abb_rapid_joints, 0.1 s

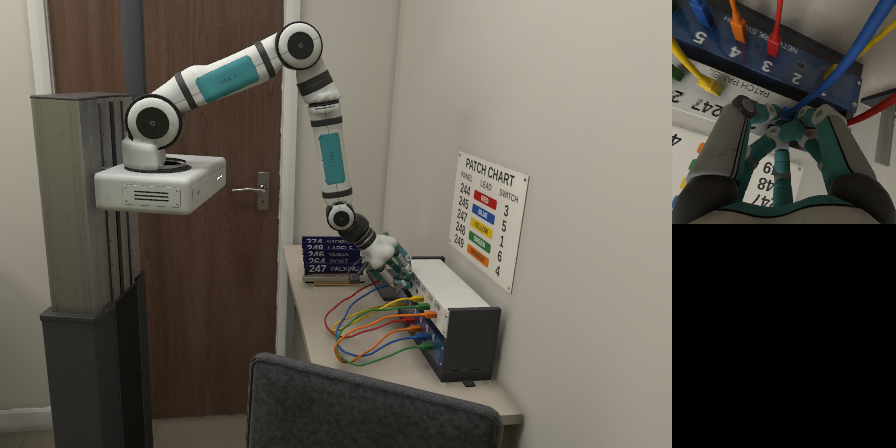R joints -13 54 114 7 -36 -63, 662 118 151, 73 9 -68, 22 91 35, 5, tips 0 -18 144, 15 6 143, 3 10 141, -2 -3 135, 15 1 122. Torso joints 868. Base. Camera 500 -1167 651, -2 96 -27, 100 4 5
MoveAbsJ [-12.7,54.1,114.3,7.1,-35.9,-63.3], vmax, fine, tool0;
g_MoveTo 5.3;
Set_thumb [0.0,-18.0,144.5];
Set_index [14.8,5.6,142.7];
Set_middle [2.6,10.4,141.0];
Set_ring [-1.5,-2.8,134.7];
Set_little [14.7,0.8,121.5];
Set_torso [868.0];
Set_base [0.0,0.0,0.0];

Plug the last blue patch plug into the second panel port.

MoveAbsJ [-12.8,54.3,114.2,7.3,-36.3,-63.3], vmax, fine, tool0;
g_MoveTo 5.8;
Set_thumb [0.0,-18.4,144.0];
Set_index [15.3,4.1,142.7];
Set_middle [4.1,11.9,141.6];
Set_ring [-2.9,-0.8,135.1];
Set_little [11.7,0.3,124.5];
Set_base [-0.2,0.0,0.0];
